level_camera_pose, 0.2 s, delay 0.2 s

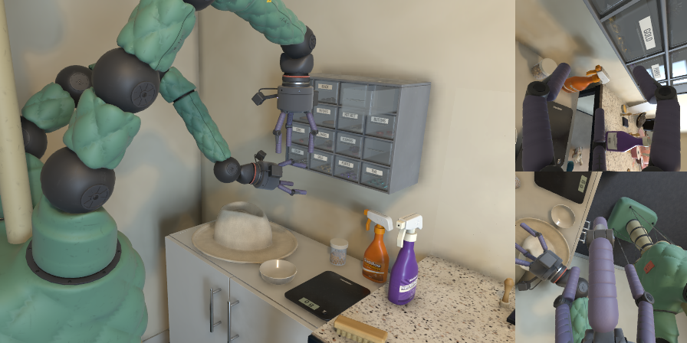R 89 237 990, 0 100 0, 14 0 -99, 76. L 138 402 1240, 89 24 38, 22 -97 9, 83. Camera 722, 1 29 96, 100 -2 0
R522559497500600500514500401076 L534600560589524538522403509083

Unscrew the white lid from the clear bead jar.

R522571498 L534612560
